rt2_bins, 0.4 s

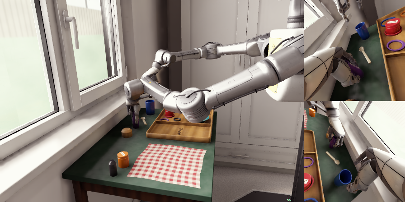R 754 -224 903, 0 0 -100, 77 64 0, 48, tips 11 7 134, 16 95 136, 7 47 80, -11 44 71. L 772 7 795, 0 0 -100, -50 87 0, 29, tips 15 -28 134, 25 -73 135, 7 -74 135, -11 -45 62. Base. Camera 358 1071 1242, 27 -92 -29, -96 -27 -5

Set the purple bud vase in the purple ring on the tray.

0 128 128 128 128 128 128 137 128 128 128 128 128 128 128 128 128 128 128 128 105 111 153 127 128 122 220 128 128 127 128 128 128 128 128 128 128 126 127 128 128 128
